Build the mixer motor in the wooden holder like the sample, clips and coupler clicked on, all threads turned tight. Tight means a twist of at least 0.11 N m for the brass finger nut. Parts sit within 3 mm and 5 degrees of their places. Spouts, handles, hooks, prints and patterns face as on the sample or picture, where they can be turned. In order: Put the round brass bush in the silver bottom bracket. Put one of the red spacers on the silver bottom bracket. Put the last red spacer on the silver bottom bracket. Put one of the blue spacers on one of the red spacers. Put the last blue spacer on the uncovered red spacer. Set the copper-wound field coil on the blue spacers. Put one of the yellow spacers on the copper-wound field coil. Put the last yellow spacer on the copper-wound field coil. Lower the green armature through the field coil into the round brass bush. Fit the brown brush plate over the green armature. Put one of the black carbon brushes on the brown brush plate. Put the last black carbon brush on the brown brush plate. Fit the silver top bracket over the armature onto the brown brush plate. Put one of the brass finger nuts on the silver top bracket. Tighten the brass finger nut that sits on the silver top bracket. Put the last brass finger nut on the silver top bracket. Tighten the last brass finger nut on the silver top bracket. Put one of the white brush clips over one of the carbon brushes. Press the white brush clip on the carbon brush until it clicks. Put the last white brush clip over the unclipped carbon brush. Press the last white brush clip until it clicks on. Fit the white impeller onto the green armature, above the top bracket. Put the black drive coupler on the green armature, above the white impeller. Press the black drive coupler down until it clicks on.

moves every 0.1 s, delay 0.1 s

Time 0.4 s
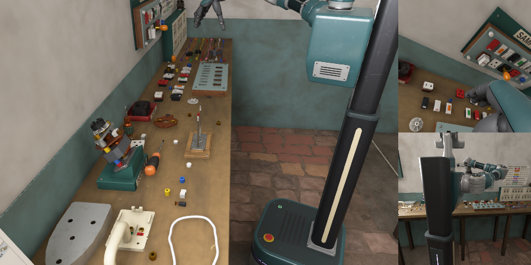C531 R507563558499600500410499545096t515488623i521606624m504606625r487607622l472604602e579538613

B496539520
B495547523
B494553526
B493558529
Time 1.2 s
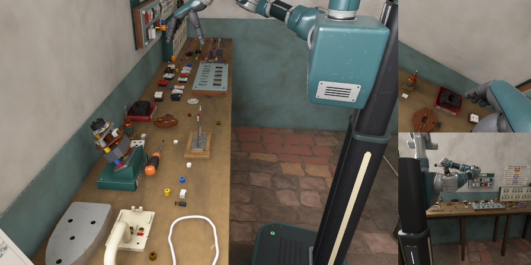C531 R485563497499600500404500530096t515488623i521606624m504606625r487607622l472604602e549537564

B491567534
B492564533
B492561532
B493556529
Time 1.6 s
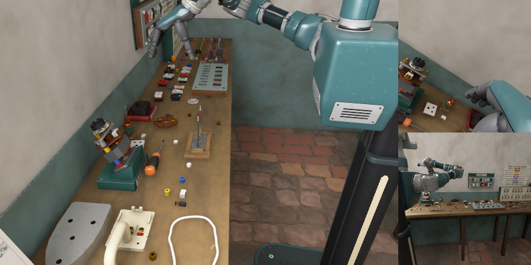C531 R478563455499600500402499520096t515488623i521606624m504606625r487607622l472604602e534537528

B494550526
B496542522
B497534518
B497526513
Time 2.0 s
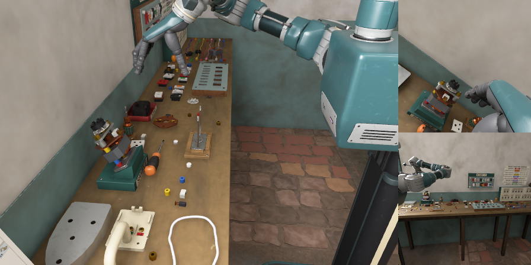C531 R475563424499600500401499512096t515488623i521606624m504606625r487607622l472604602e525537500

B498517508
hold
hold
hold
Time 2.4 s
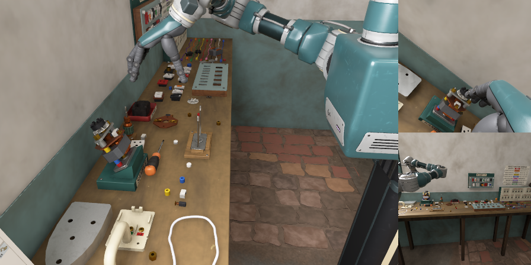C531 R474563416499600500401499510096t515488623i521606624m504606625r487607622l472604602e522538490

hold
hold
hold
hold
